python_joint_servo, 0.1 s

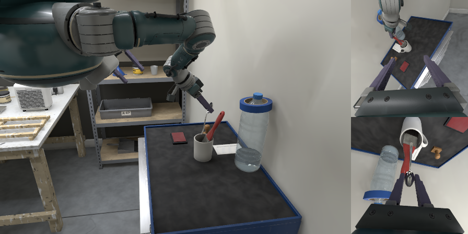R joints 92 31 -128 96 -136 67 -59, 460 -231 229, 55 -34 -76, 54 84 1, 28. L joints 36 40 -34 124 77 -75 135, 321 31 350, 19 -71 -68, -94 8 -34, 80. Torso joints 884. Camera -323 -647 600, 73 54 -42, 59 -80 1
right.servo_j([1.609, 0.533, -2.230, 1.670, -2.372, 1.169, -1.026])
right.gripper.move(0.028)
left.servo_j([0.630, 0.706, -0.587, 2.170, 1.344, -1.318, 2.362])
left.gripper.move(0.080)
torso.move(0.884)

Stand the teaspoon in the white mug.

right.servo_j([1.598, 0.521, -2.229, 1.655, -2.374, 1.165, -1.021])
right.gripper.move(0.000)
